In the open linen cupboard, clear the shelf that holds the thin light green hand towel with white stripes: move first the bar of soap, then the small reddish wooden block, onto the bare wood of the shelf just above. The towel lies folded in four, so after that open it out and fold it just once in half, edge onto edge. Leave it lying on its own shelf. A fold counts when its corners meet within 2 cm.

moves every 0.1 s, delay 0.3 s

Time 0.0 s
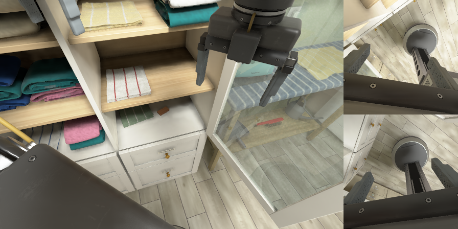C549 R528552316500600500588500452110e564469257 L445532341500600500588500452110e401470293

hold
R500502500 L500502500
R500507500e500507500 L500507500e500507500
R500514500e500515499 L500514500e501515499
R500521500e500521500 L500521500e500521500
R500526500e501523502 L501526500e497524502
R500526500e501522502 L501525500e497524502
R500522500e500521500 L500522500e499522501
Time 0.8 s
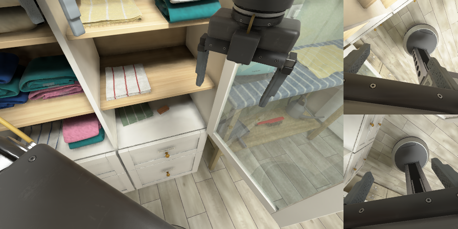C549 R528553316500600500588500452110e564469257 L445533341500600500588500452110e401471294

R500521500e500521500 L500521500e499521500
R500521499e501521500 L500521499e500521500
R501521499e501521500 L500521499e500521499
R501519500e500520499 L500519500e501520499
R500519500e500520499 L500519500e501520500
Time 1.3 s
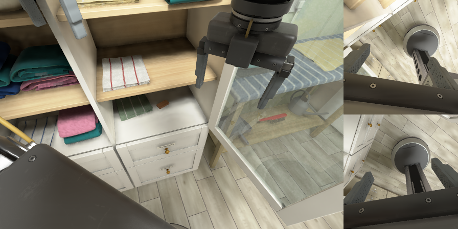C549 R528554316500600500588500452110e564470258 L445534341500600500588500452110e400471294

R500520500e500521500 L500520500e500521500
R500521500e500521500 L500521499e500521500
R500518500e499520499 L500518500e502520498
R500511500e498516497 L500511500e505515496
hold
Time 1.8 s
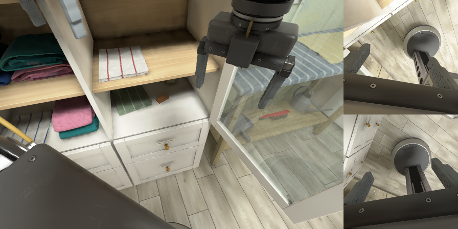C549 R528554316500600500588500452110e564470258 L445534341500600500588500452110e400471294

hold
R500500499
hold
hold
R500501500 L501501500
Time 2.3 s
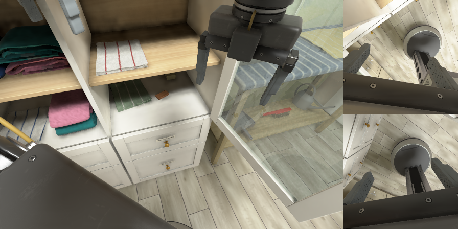C549 R528552316500600500588500452110e564469257 L445532341500600500588500452110e401470293

R500504500e500504500 L501504500e500504500
R500510500e500510500 L500510500e500510500
R500517500e500517500 L500517500e500517500
R500522500e501521500 L500522500e499522501
R500526500e501523502 L500526500e497524502
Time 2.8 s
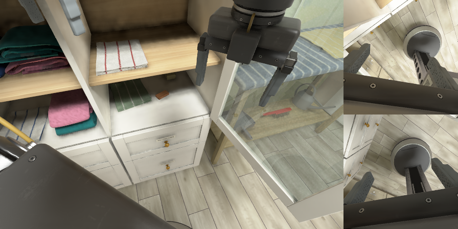C549 R528553316500600500588500452110e564469257 L445533341500600500588500452110e401470293

R501526500e501523502 L500526500e497524502
R500523500e501521501 L500523500e498522501
R500521500e501520500 L500521499e499521501
R500521499e500521500 L500521499e499521500
R501519499e500520499 L500519500e501520499
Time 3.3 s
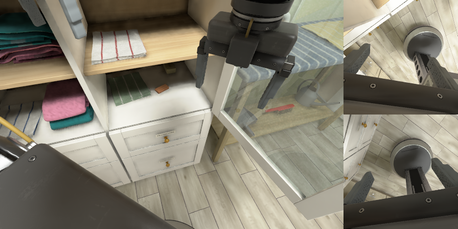C549 R528554316500600500588500452110e564470258 L445534341500600500588500452110e400471294

R500519500e500521499 L500519500e501520499
R500521500e500521500 L500521500e500521500
R500521500e500521500 L500521500e500521500
R500521500e500521500 L500521500e500521500
R500521500e500521500 L500520499e500521500
